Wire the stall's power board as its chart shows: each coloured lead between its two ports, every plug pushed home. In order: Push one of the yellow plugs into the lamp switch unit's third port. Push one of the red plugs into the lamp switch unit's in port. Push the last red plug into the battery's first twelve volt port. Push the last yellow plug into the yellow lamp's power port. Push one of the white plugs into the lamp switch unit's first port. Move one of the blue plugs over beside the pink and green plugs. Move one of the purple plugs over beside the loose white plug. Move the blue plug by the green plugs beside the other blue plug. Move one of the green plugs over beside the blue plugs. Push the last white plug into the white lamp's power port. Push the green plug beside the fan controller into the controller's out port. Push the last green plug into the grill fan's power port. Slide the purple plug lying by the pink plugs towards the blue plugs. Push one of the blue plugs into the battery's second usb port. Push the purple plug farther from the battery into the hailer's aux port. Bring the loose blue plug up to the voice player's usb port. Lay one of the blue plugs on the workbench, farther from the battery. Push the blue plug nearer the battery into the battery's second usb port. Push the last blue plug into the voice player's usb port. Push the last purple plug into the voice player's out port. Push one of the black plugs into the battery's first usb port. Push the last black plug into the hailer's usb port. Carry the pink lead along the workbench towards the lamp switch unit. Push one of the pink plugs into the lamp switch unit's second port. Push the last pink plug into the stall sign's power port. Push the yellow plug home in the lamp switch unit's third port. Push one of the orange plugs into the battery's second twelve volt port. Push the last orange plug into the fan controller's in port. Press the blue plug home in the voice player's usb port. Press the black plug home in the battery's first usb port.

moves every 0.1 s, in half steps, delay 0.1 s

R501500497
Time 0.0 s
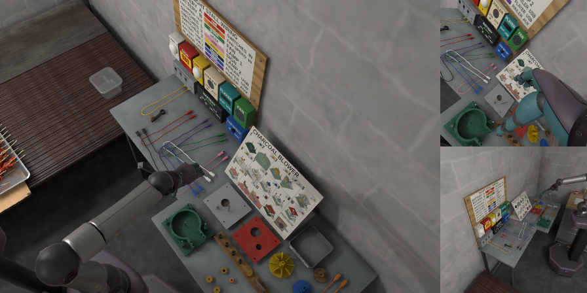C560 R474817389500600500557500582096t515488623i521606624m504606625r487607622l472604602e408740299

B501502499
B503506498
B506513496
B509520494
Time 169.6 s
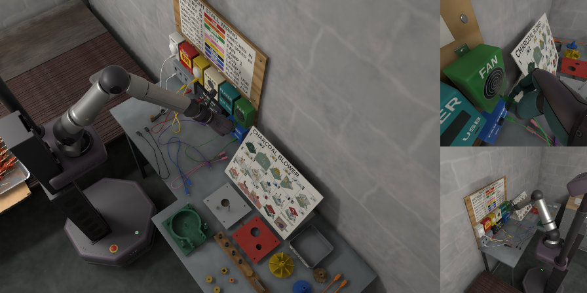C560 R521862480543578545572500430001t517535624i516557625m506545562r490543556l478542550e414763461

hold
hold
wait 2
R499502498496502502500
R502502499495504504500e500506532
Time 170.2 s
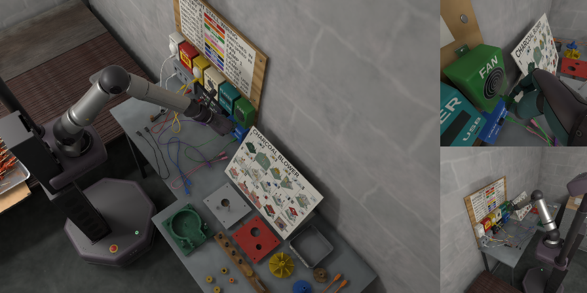C560 R521862480543578545572500430001t517535624i516557625m506545562r490543556l478542550e414763461

R503502503495504504500
R504500505497504503500
R504500505
R504500505500504500500
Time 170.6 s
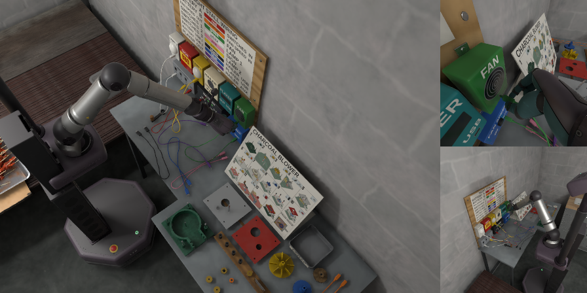C560 R522862480543580542570500429001t517535624i516557625m506545562r490543556l478542550e414764464

R504498505500514500500
R503498507500526500500
R502498510500532500500t502513496i502488496
R503500507500530500500t502516494i502486494
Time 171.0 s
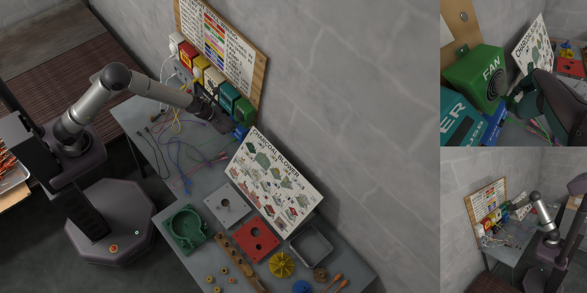C560 R523862481545580540566500425001t517535624i516557625m506545562r490543556l478542550e415765465

R504500509500522500500t502518493i503483493
Rt503520493i504481492
Rt504521492i504478491
R503500507t504523490i502475488
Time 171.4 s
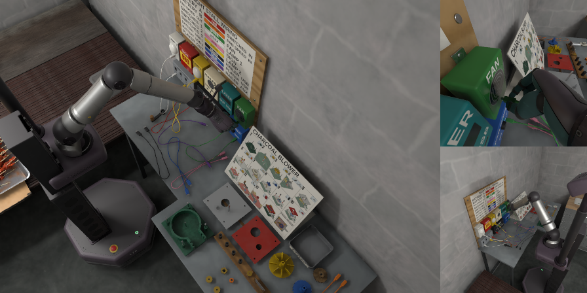C560 R523863481550580533555500416000t516537624i518557625m506545562r490543556l478542550e416766468

Rt505522490
hold
R502498504
hold
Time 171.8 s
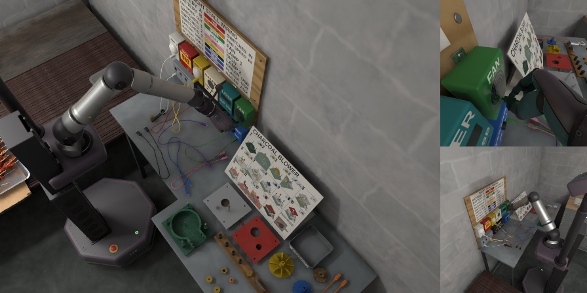C560 R524863482550581532554500416000t515537624i517558625m506545562r490543556l478542550e416767468

R502498504
hold
Rt506524490
R502498506t507529487i506469484
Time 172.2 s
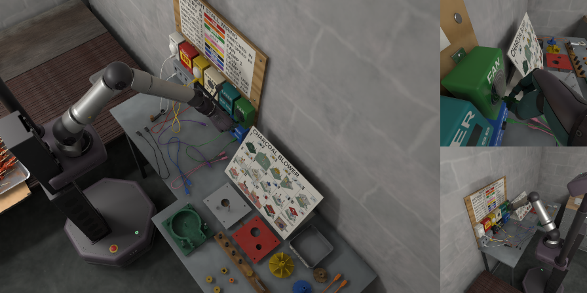C560 R524863482550581532554500416000t515537623i517558625m506545562r490543556l478542550e416767468

R504498509t507530486i506469483
R505498511500502500500
R507498512
R508500514502504499500
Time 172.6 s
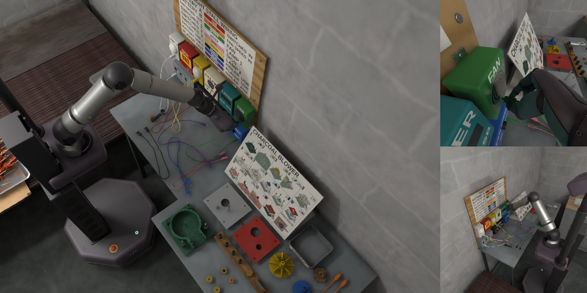C560 R524863482550581532554500416000t515537624i516557625m506545562r490543556l478542550e416767468

R508500514
R509500516502502499500
R510500518
hold
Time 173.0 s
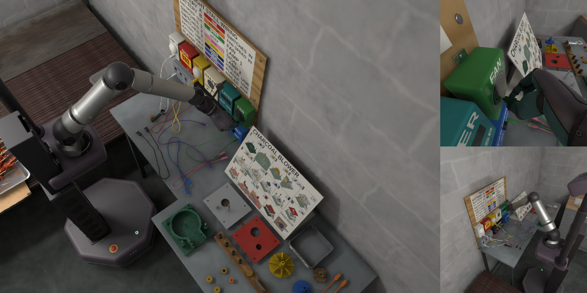C560 R524863482551581531552500414000t515537624i516557625m506545562r490543556l478542550e416767468

R509500516t509530486
R507500512
hold
hold
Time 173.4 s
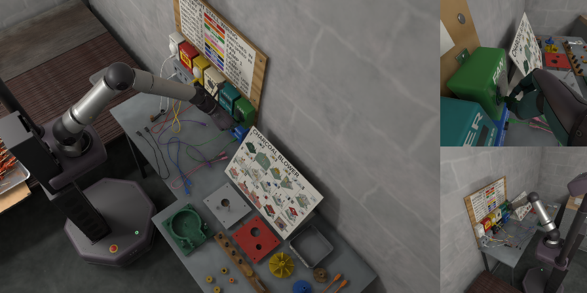C560 R525863483551581530551500414000t515537624i516557625m506545562r490543556l478542550e417768468

hold
R502498504t507524490i505475488
R499498498t503510497i502490497
R498498494503490497500t500499500i500501500
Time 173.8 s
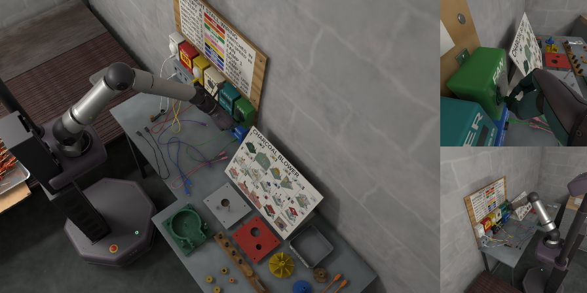C560 R525863483551581531551500414000t515537624i516558625m506545562r490543556l478542550e417768468

R495496493504482494500t500497500i500503500
R486484486504482494500t500495500i499504500
R470468476t500493500i499505499m500500502r500499502l500499501
R454458458501488497500t500495501i499504500m500499507r500498506l500498505
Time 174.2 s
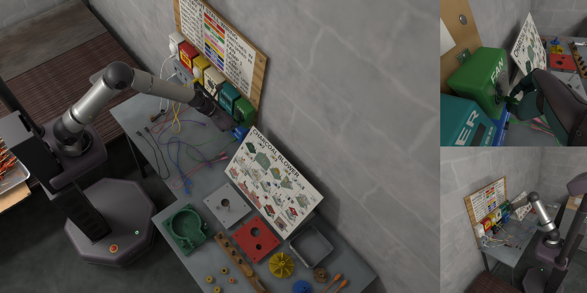C560 R525862483550579535557500418004t515534624i516561626m506545562r490543556l478542550e415766468

R445460447499484498500i500502500m500499505r500499505l500499504
R452484446500474500500m500499507r500499503l501499506
R461512453501468502500m500500505r500498504e492482438
R470536458501464502500m500500505l501499504
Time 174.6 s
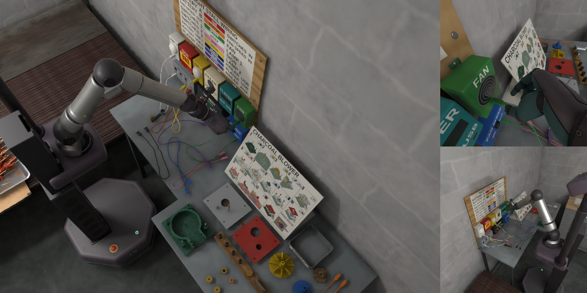C560 R518856476548578539564499423011t515529625i515565625m506543569r490541561l478540556e408759464

R475548461501460502500r500500502l500500502
R477550460500454500500m500500502r500500502l500500501
R477550460500450500500r500501501
R479548459502448499500r500501501
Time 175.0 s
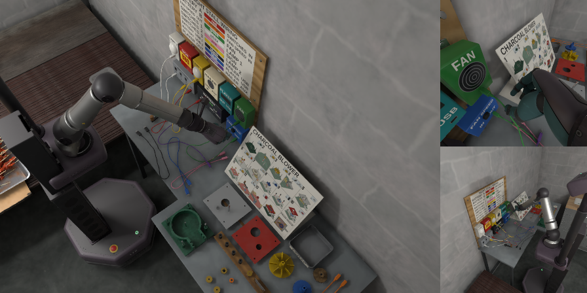C560 R513864470538579548578501438010t515529625i515565625m507543574r490540565l479539559e412760446

R479548459501448497500
R478548457501450497500
R478548457501450497500
R480548456501448497500
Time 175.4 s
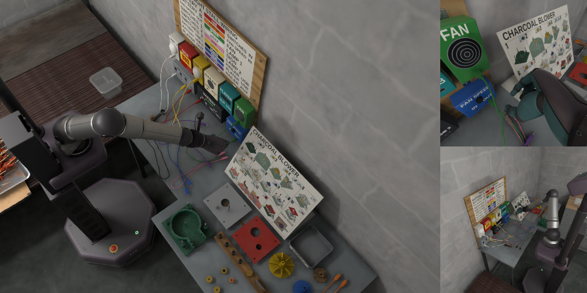C560 R509872464523579557592501461010t515529625i515565625m507543574r490541566l479539559e414771417

R480550456501448497500
R479552455501448497500
R478552457501450497500
R478554457502450499500
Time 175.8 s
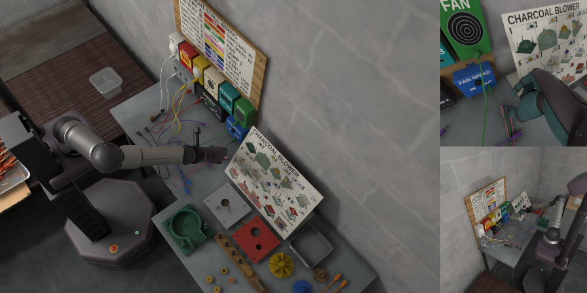C560 R505880458507579561599500488010t515529625i515565625m507543574r490541566l479539559e411789394

R479554459502450499500
R479556461502450499500
R484556466500450500500
R490560470500450500500
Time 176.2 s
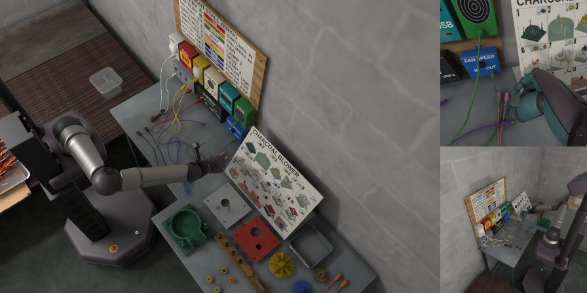C560 R502889451490579561599500515010t515529625i515565625m507543574r490541566l479539559e408807383

R498562475500450500500
R505560481500454500500
R507552486500460500500
R505538491500472500500
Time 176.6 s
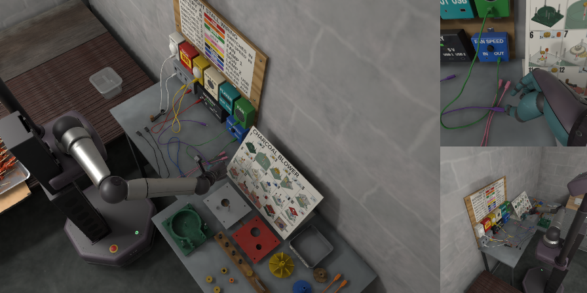C560 R501898447475579556591500541010t515529625i515565625m507543574r490541566l479539559e412822383

R501522497500482500500
hold
hold
hold
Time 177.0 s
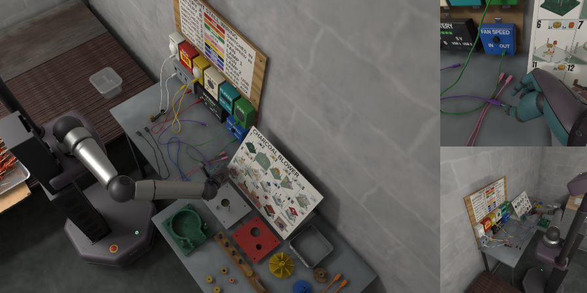C560 R501903445467579553585500553010t515529625i515565625m507543574r490541566l479539559e417829387

hold
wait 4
R487506516
R478516531499496498500
R470524543
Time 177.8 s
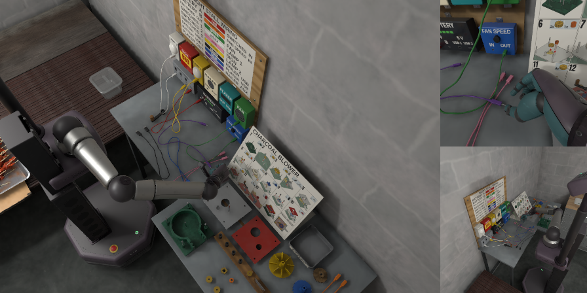C560 R501904446467579552585500553010t515529625i515565625m507543574r490541566l479539559e417829387

R468530544500494500500
R474532537
R480532526
R487522516
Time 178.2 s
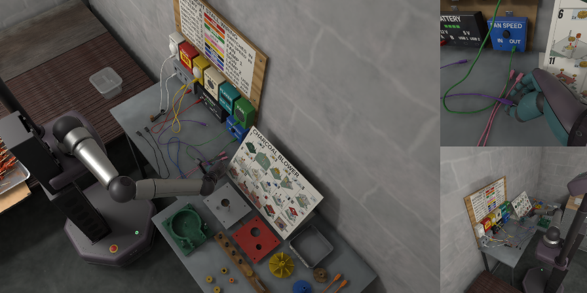C560 R496909453466579551583500555010t515529625i515565625m507543574r490541566l479539559e417830387

hold
hold
hold
Rt500506500i500495500
hold
